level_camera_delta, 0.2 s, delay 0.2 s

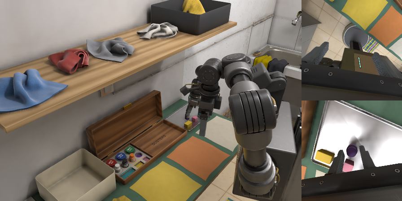R 241 1003 1522, -26 97 3, 11 0 99, 39. L 200 605 843, 0 100 0, 32 0 95, 110. Base. Camera 1060, 0 52 86, 100 0 0

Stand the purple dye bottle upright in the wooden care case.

R501503499500500500478 L500500500 B500500500
